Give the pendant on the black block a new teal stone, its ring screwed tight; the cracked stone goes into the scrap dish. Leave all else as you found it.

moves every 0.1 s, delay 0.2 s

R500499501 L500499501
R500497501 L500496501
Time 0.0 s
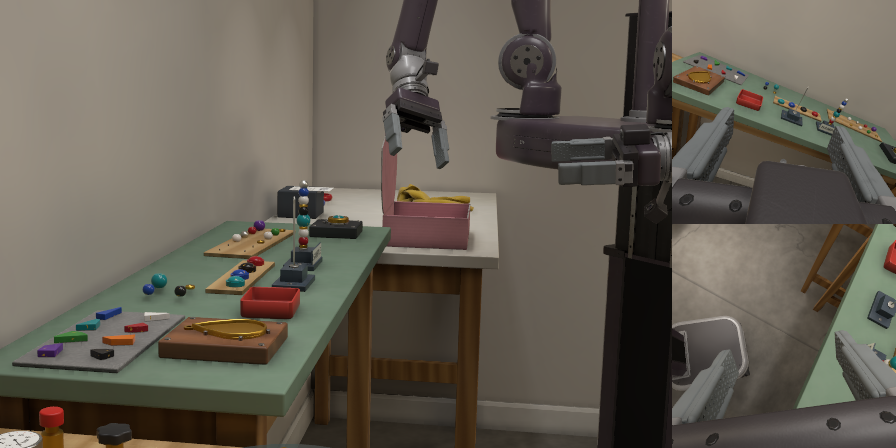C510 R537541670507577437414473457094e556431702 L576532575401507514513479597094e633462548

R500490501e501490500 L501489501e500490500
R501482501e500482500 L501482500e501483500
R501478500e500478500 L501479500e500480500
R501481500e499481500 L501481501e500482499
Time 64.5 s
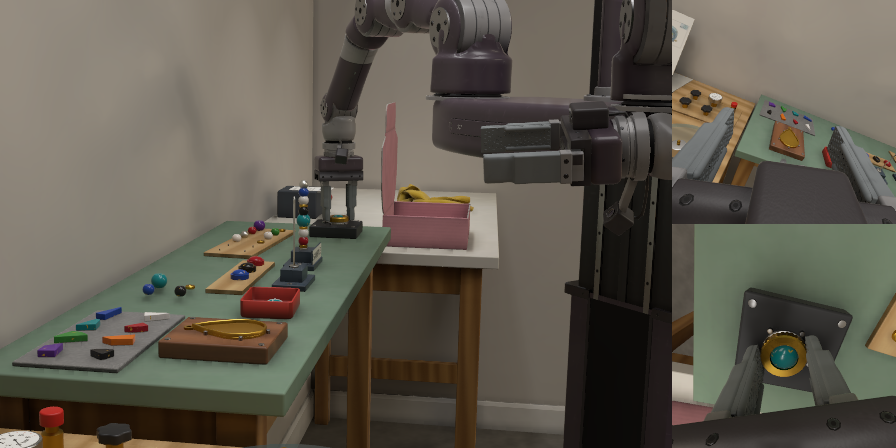C510 R501580731500600499400500495042e520474685 L538522493401507514512479597094e595452466

R501500500500554500500
R501500500500555500500
R501500500501555500500
R501500500501555499500
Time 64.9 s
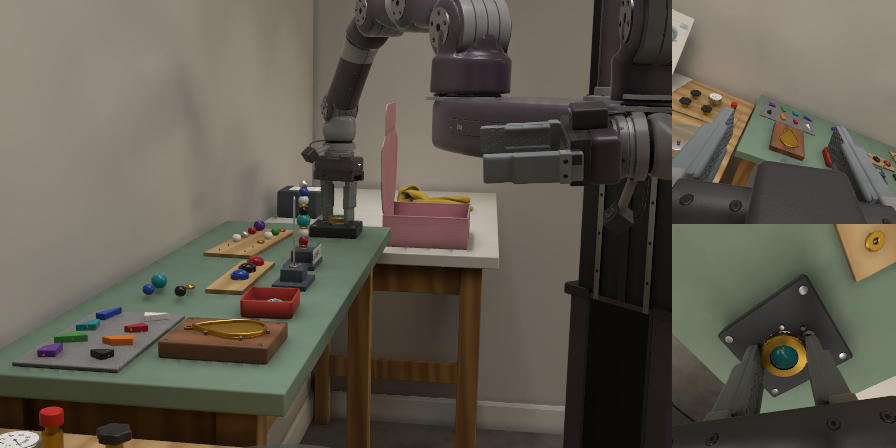C510 R501580731500600499429500570042e520474685 L538522493401507514512479597094e595452466

R501500500500554499500
R501500500500554500500
R501500500501555500500
R501500500501555500500
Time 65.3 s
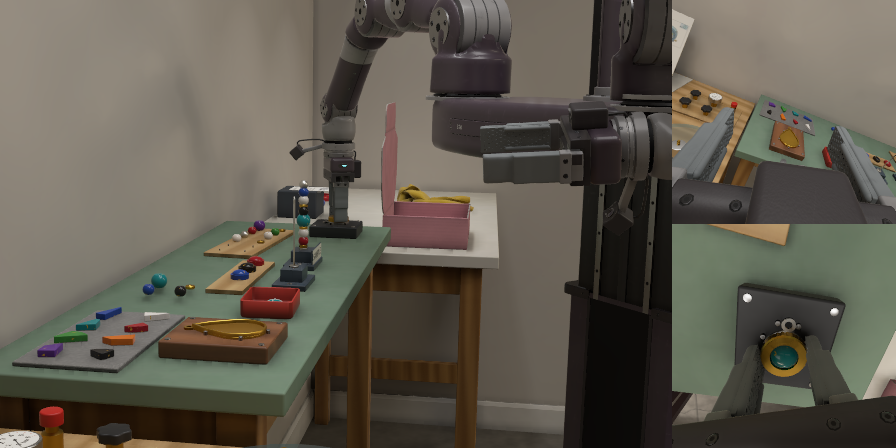C510 R501580732500600499502501600042e520474685 L538522493401507514512479597094e595452466

R501500499501554500500
R501500499500551500500
R501500499500532500500
hold
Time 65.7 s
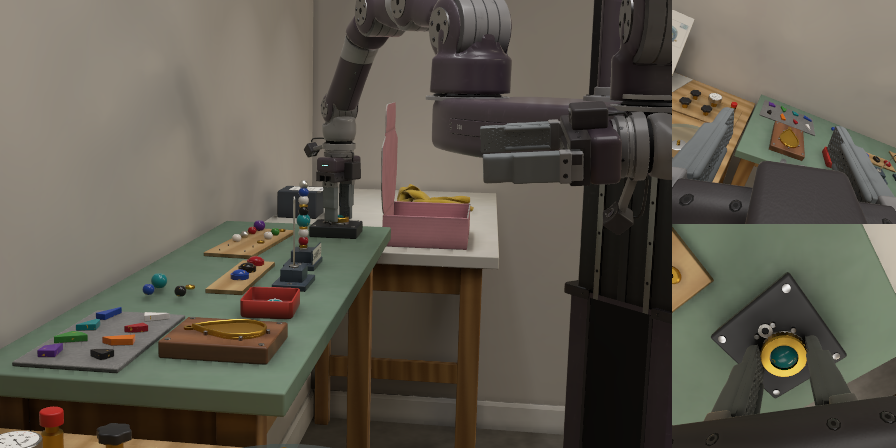C510 R501580731500600500573500568042e520474685 L538522493401507514512479597094e595452466

R500500500500502500500
hold
Re498496502
hold
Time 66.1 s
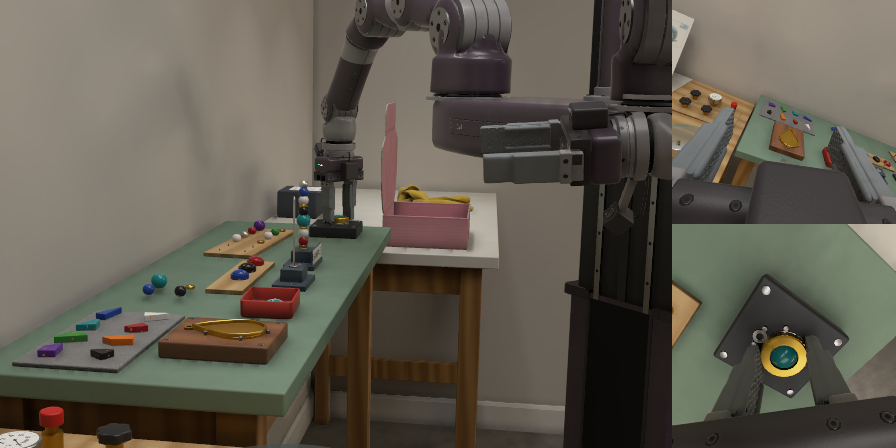C510 R501580732500600500580500560042e520474685 L538522493401507514512479597094e595452466

hold
R501499500500500500510
R501499500500497500500
R500500499500478500500
R500499499500457500500
R500499499500447500500
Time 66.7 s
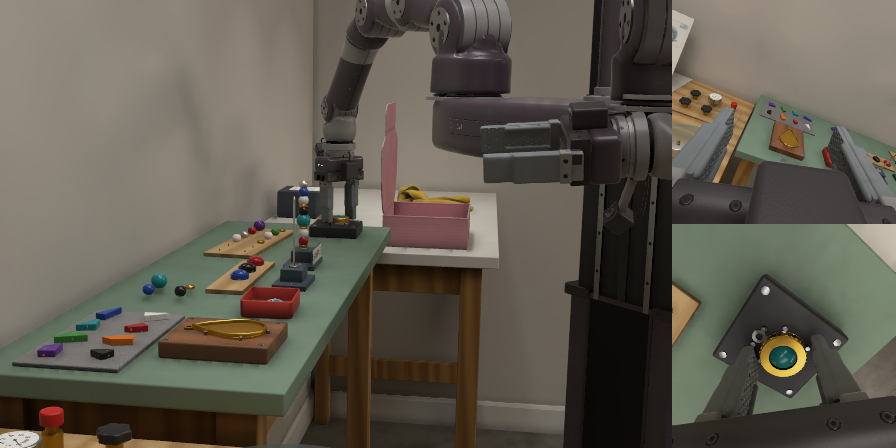C510 R502580732500600500576500565052e520474685 L538522493401507514512479597094e595452466

R500499499500446500500
R500499499500445500500
R501498499500446500500
R501499499499446500500
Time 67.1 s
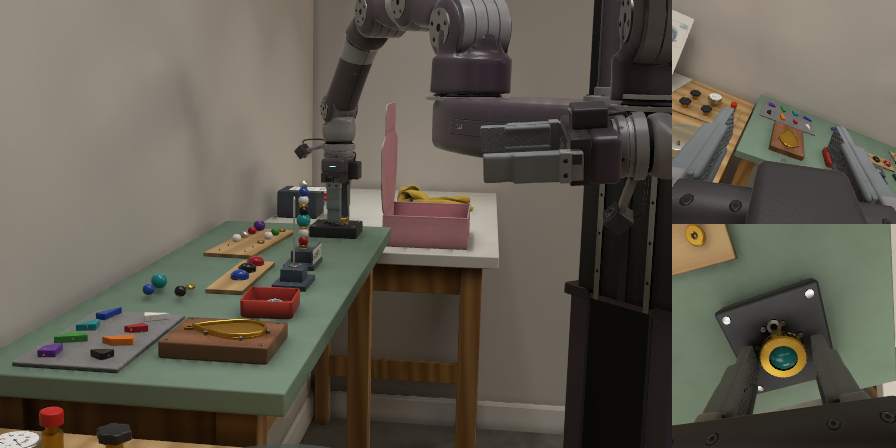C510 R501580732500600500509500600052e520474685 L538522493401507514512479597094e595452466

R501499500499446500500
R500499500500446500500
R500499499500446500500
R500499499500446500500
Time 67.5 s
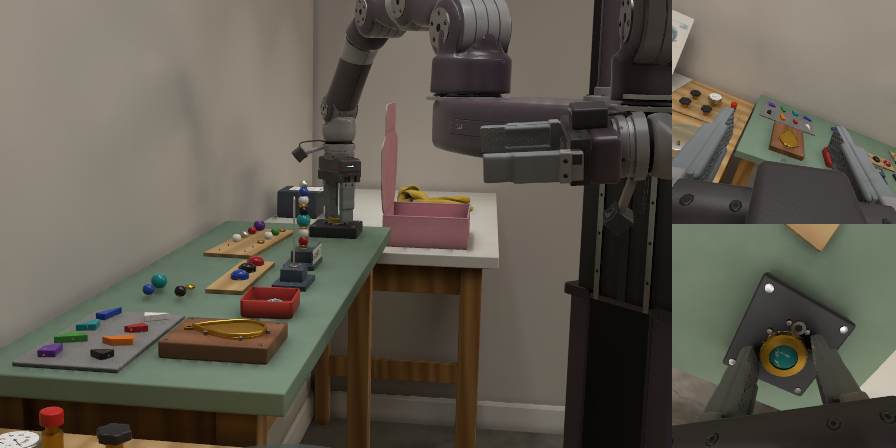C510 R501580732500600500434500575052e520474685 L538522493401507514512479597094e595452466

R500498499499445500500
R501498499499445500500
R501499500500446500500
R500499499500447500500
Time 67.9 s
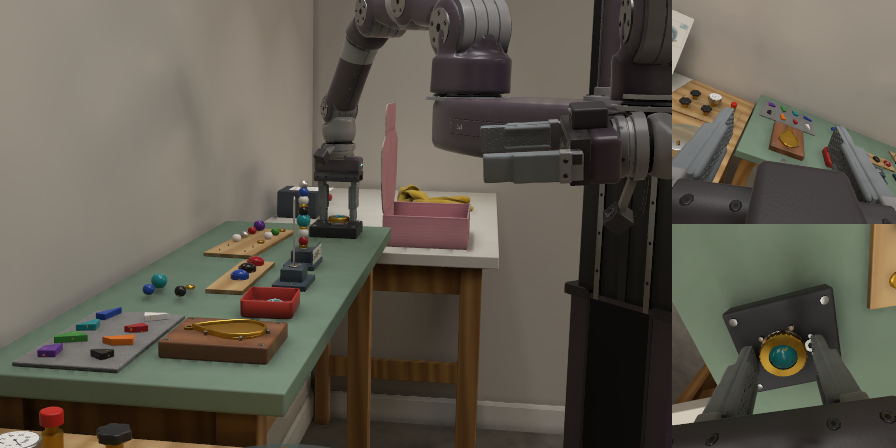C510 R501580732500600500400500502052e520474685 L538522493401507514512479597094e595452466

R500499499500446500500
R500499499500445500500
R501499499500446500500
R501499499499446500500
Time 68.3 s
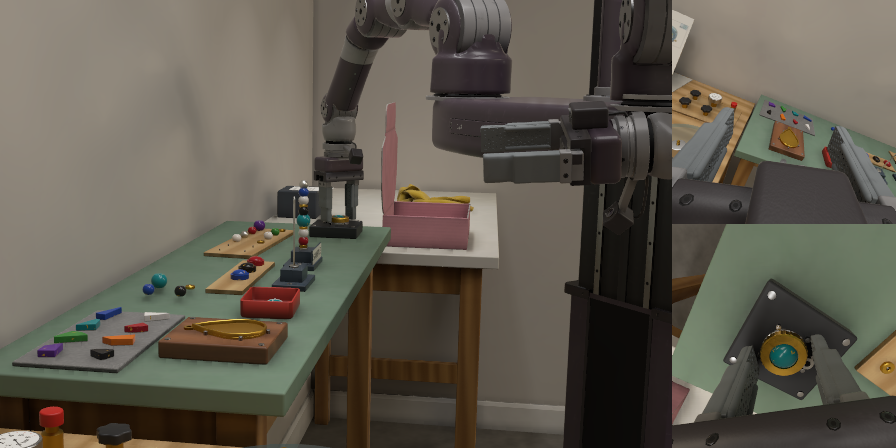C510 R501580732500600500430500429052e520474685 L538522493401507514512479597094e595452466

R500499499499446500500
R500499499500446500500
R500499499500445500500
R501499499500446500500
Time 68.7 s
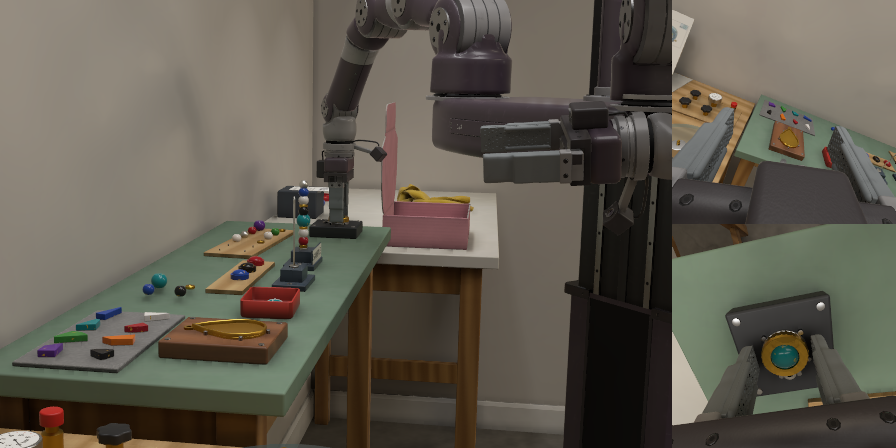C510 R501580732500600500504500400052e520474685 L538522493401507514512479597094e595452466

R501499499500450500460
R500499499500467500460
R500499499500492500460
R500499499500521500490
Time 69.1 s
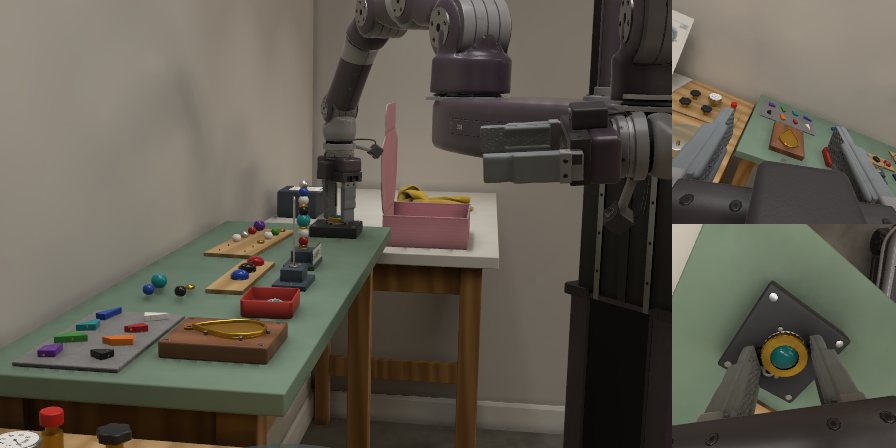C510 R501580732500600500571500430042e520475685 L538522493401507514512479597094e595452466

R500499499501543500490
R501499500501552500490
R501499500500554500500
R500499500500554500500
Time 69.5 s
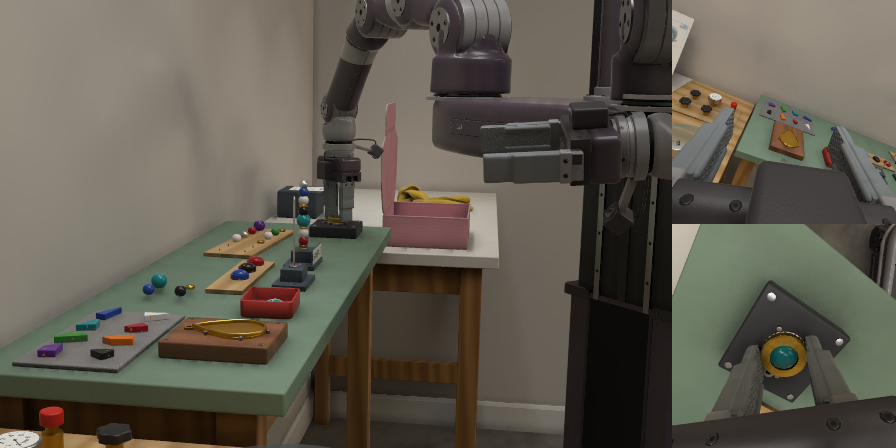C510 R501580731500600500540500408042e520474684 L538522493401507514512479597094e595452466

R500499500501555500500
R500499500501555500500
R500499500500554500500
R500499500500555500500
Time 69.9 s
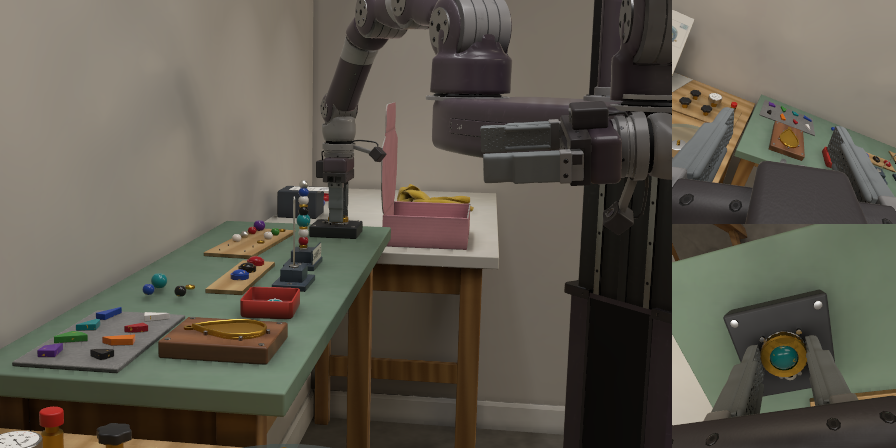C510 R501580731500600500461500408042e520475684 L538522493401507514512479597094e595452466

R501499500501553500500
R501499500501553500500
R501499500501554500500
R500500500501555500500
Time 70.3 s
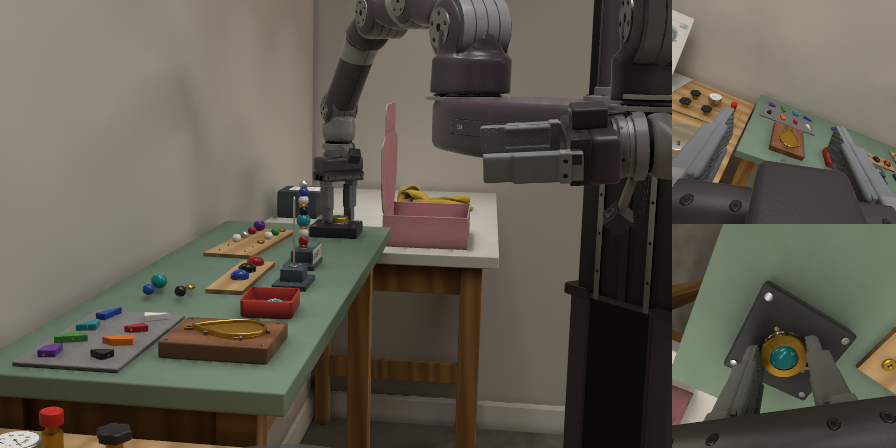C510 R501580731500600500406500466042e520475684 L538522493401507514512479597094e595452466

R501500500501554500500
R501500500500554500500
R501500500500554500500
R501500500501555500500
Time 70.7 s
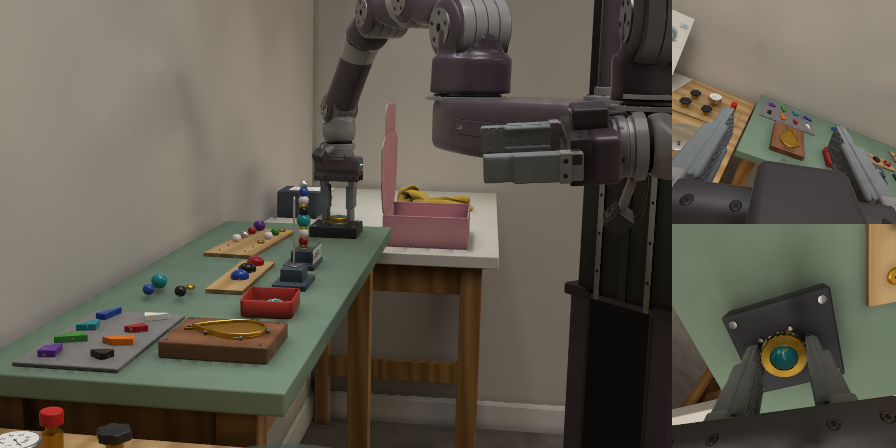C510 R501580731500600500411500545042e520475684 L538522493401507514512479597094e595452466

R501500500501554500500
R501500500500554500500
R501499500500554500500
R501499500501554499500
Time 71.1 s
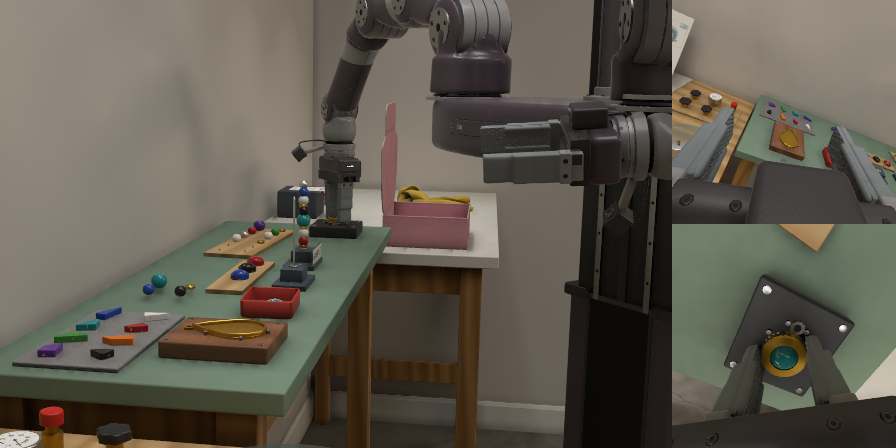C510 R501580731500600500471500596042e520475684 L538522493401507514512479597094e595452466

R501500500501555499500
R501499500500554500500
R501499499500551500500
R501499500501532500500
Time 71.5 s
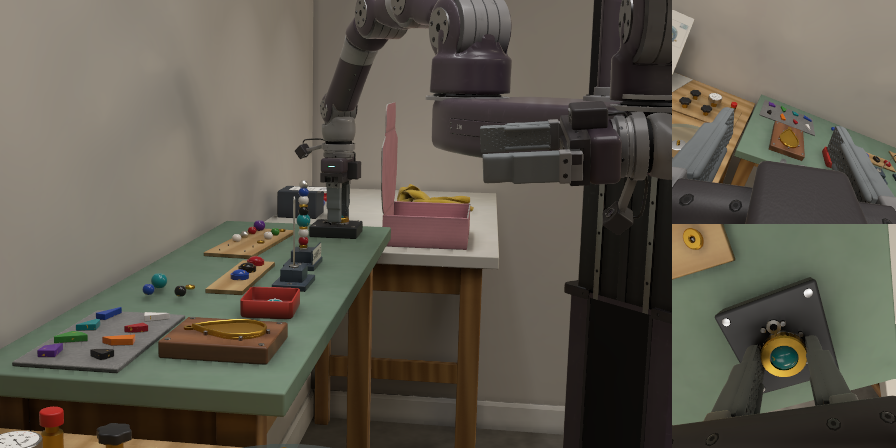C510 R501580732500600500551500586042e520475684 L538522493401507514512479597094e595452466

hold
hold
R500499500500500500500
hold
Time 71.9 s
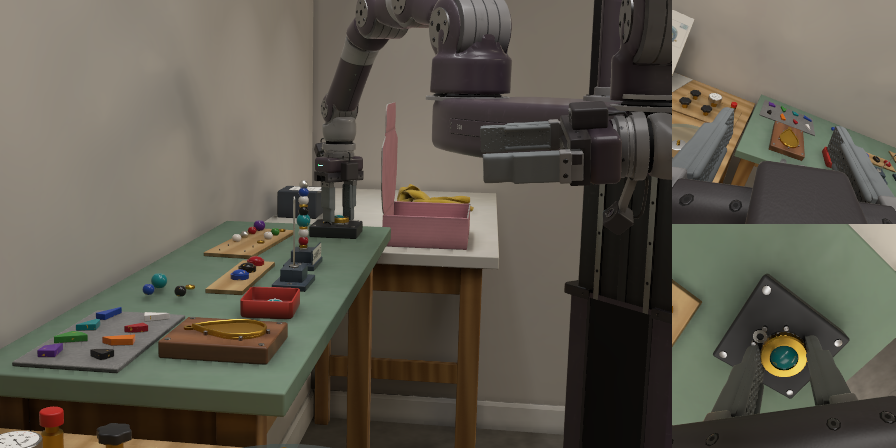C510 R501580731500600500579500561042e520475684 L538522493401507514512479597094e595452466

hold
R500499500500500500510
R500499500500497500500
R501499499500479500500
R501500499500459500500
R500499499500449500500
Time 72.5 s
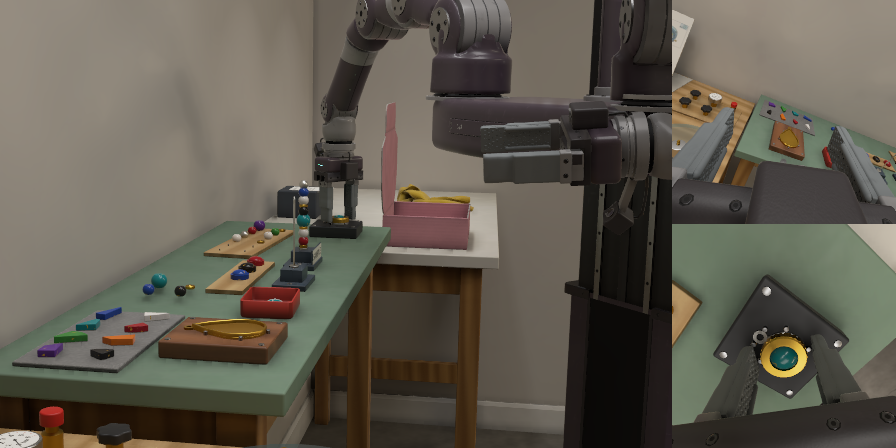C510 R501580732500600500575500566052e520475684 L538522493401507514512479597094e595452466

R500499499500448500500e499497502 Le500500501
R501499499500448500500
R501500499500447500500
R500499499500447500500
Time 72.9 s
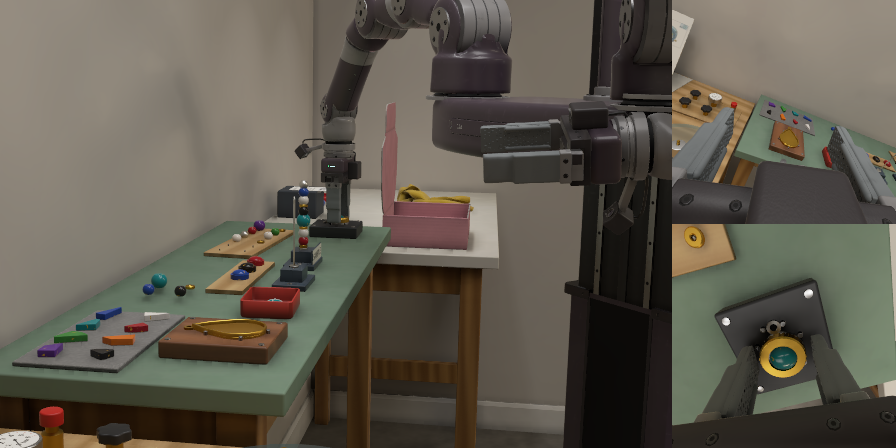C510 R501580732500600500511500599052e520474685 L538522493401507514512479597094e595452466

R500498499499447500500
R501499499499447500500
R501499499500448500500
R500499499500448500500
